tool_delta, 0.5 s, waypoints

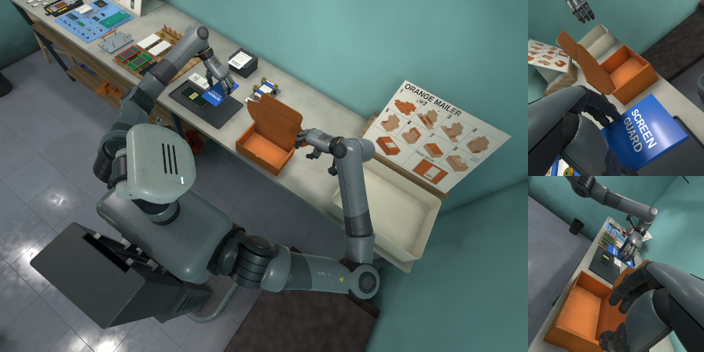R 219 743 476, -17 97 19, -69 -25 67, 35, tips 17 21 124, 26 73 125, 6 73 125, -15 73 121. L -124 823 828, 3 100 -1, -83 3 56, 71, tips 17 -4 124, 27 -90 125, 6 -93 124, -16 -85 121. Base. Camera 1775, 9 89 44, 100 -10 0

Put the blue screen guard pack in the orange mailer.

R501501500500500500501t500500500i500500500m500500500r500499500 L537466501502496434485t501489500i500505500m500506500r500500500 B500500500
